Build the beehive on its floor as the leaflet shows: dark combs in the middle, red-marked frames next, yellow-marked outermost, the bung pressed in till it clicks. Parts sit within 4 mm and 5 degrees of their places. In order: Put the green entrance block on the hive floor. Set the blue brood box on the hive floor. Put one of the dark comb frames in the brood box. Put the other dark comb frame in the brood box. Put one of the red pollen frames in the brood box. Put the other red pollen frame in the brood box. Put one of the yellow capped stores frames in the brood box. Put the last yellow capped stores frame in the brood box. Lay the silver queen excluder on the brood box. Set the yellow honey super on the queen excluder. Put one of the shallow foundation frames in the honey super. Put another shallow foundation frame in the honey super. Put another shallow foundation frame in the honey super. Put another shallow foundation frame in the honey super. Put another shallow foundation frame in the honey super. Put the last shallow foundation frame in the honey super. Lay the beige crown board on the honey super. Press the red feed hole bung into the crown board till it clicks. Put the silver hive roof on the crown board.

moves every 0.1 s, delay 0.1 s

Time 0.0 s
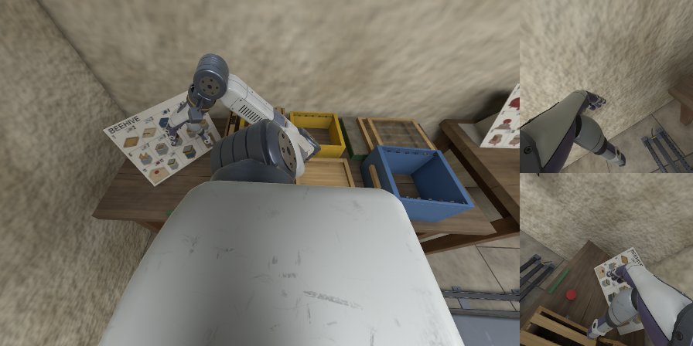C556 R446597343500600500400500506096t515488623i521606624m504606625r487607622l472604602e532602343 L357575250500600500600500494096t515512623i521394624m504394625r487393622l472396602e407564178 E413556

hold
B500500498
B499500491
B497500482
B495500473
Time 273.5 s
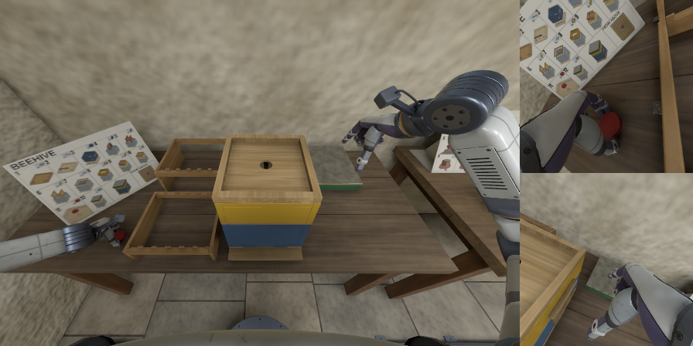C546 R562574340475597502505499600072t515487623i515604624m506543574r490540566l478539560e625579274 L359664321500600500561500421052t515490625i524422626m506424626r490459566l478461560e359558244 E500546

Lt500496500i500506500m500506500
Lt500495500i500506500m500506500
L500499500t500496499i500502499m500502499
L500490500t501484497i499506498m500506497r500500498l501500498
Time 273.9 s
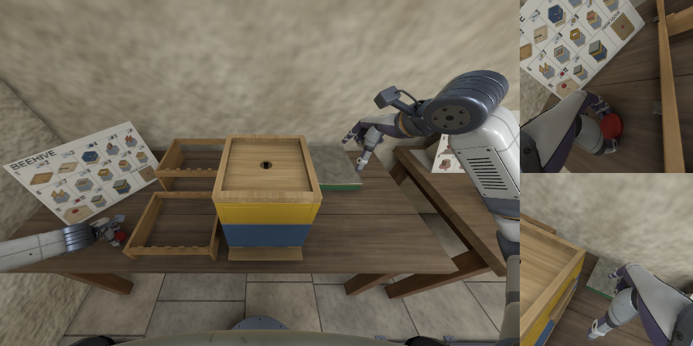C546 R562574340475597502505499600072t515487623i515604624m506543574r490540566l478539560e625579274 L359664321500600500561500421044t515488625i524428626m506429626r490459566l478461560e359558244 E500546

L500478500t502473494i499511497m500510495r500500497
L500463500t502470494i498514497m500513495l501500497
L501451500t502470493i498516496m500515495r500500497l501500497
L505444501500501500500r500500497
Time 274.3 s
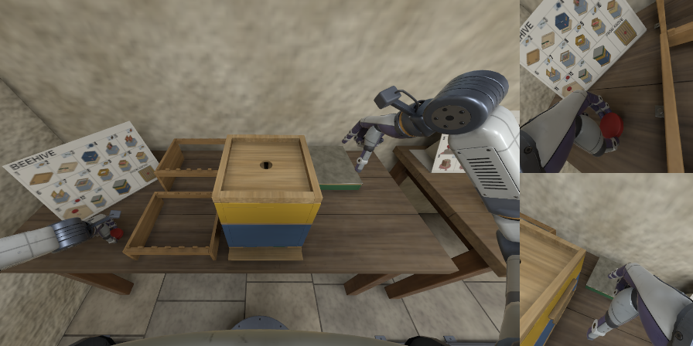C546 R562574340475597502505499600072t515487623i515604624m506543574r490540566l478539560e625579274 L359656321500600500561500421041t516485624i524428625m506430625r490459564l479461558e358556238 E500546

L511444503500502500500l500500498
L519447505500503500500r500500497l500500498
L526449507499503500500
L534455508499504500500r499500497l500499498
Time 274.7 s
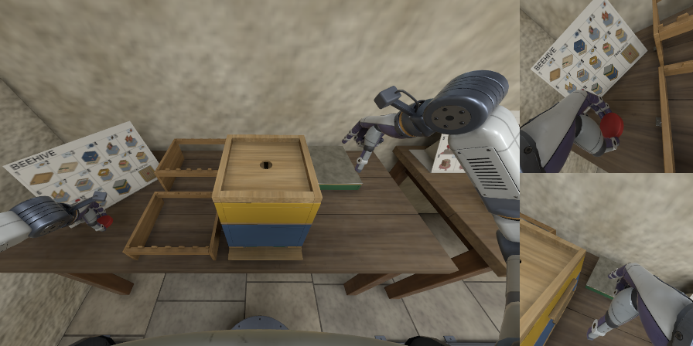C546 R562574340475597502505499600072t515487623i515604624m506543574r490540566l478539560e625579274 L363633322500600501559501419041t516485624i524428625m506430625r491460560l479461555e358554227 E500546

L540459510500505500500
L544464511500505500500
L546467512500505500500r500499499l500499498
L547469512500505499500
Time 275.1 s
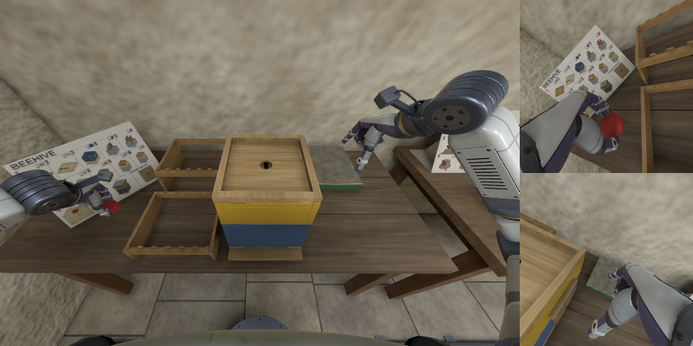C546 R562574340475597502505499600072t515487623i515604624m506543574r490540566l478539560e625579274 L379615326500600500554500416041t516485624i524428625m506430625r490460558l479460553e358553230 E500546

L548469512499505499500
L548468512499506500500r500499499l500499499
L548468512500506500500
L548468512500506500500e509487541
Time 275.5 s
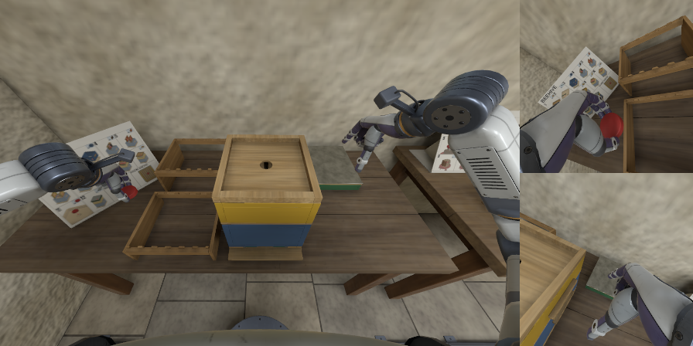C546 R562574340475597502505499600072t515487623i515604624m506543574r490540566l478539560e625579274 L399602331500600500547500412041t516485624i524428625m506430625r490459557l478459551e358552243 E500546

L548468512500506500500
L547468512500505500500
L548469512499505499500
L548468512500505500500
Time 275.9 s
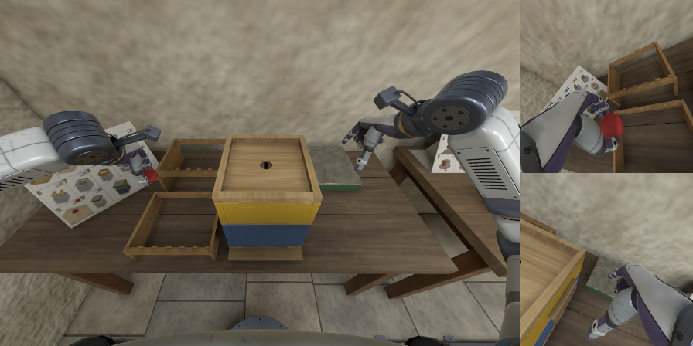C546 R562574340475597502505499600072t515487623i515604624m506543574r490540566l478539560e625579274 L418589335500600500540500408041t516485624i524428625m506430625r490458556l478458551e363547260 E500546

L549469512500506500500
L550473510500505500500e527475540
L552476509500504500500e533473540
L554482507500503500500e536477539
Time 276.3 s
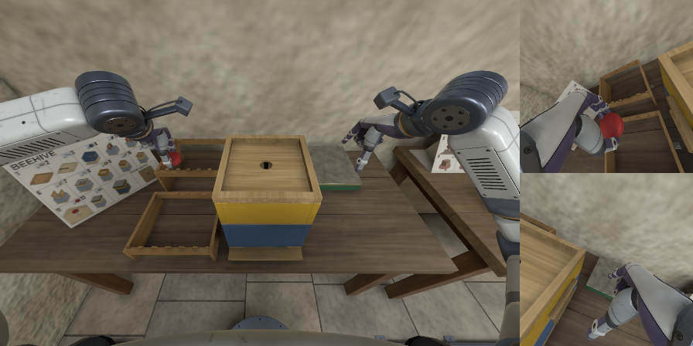C546 R562574340475597502505499600072t515487623i515604624m506543574r490540566l478539560e625579274 L439577340500600500533500406041t516485624i524428625m506430625r490458556l478458551e373539279 E500546

L557488505e540483539
L558495502500501499500e542485536
L558499501
L558501500500501500500
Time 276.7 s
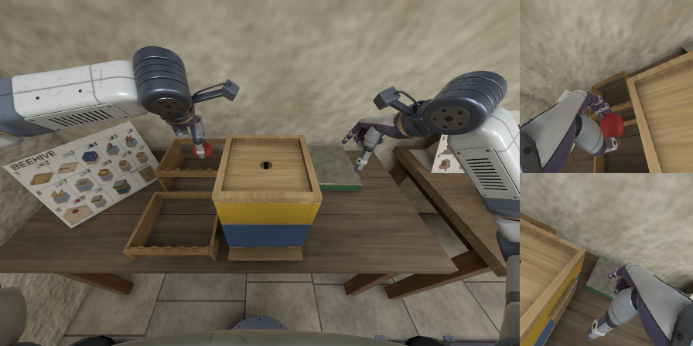C546 R562574340475597502505499600072t515487623i515604624m506543574r490540566l478539560e625579274 L462571342500600500530500405041t516485624i524428625m506430625r490458556l478458551e389530295 E500546

L558502500
L558502500e553492524
L558503500e554493520
L550507500e548499516
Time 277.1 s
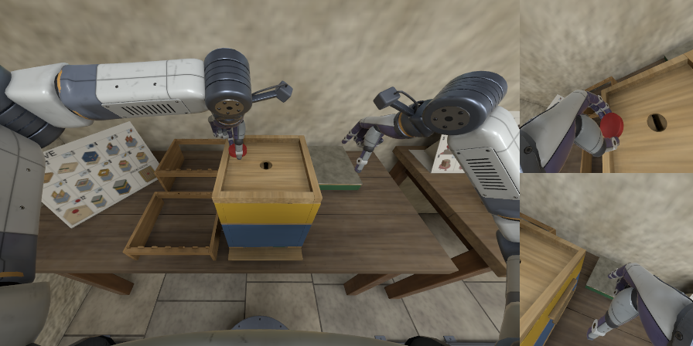C546 R562574340475597502505499600072t515487623i515604624m506543574r490540566l478539560e625579274 L486572342500600500529500404041t516485624i524428625m506430625r490458556l478458551e411527307 E500546

L539514500e538504512
L523519500
L509521500
L501514500
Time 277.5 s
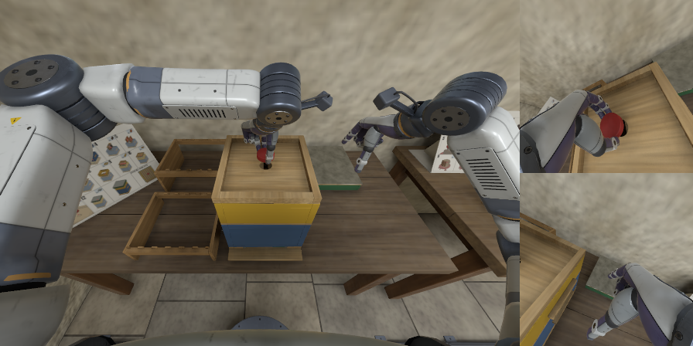C546 R562575340475597502505499600072t515487623i515604624m506543574r490540566l478539560e625579273 L503577342499600500529500404041t516485624i524428625m506430625r490458556l478458551e427528312 E500546

L499506499
hold
hold
hold
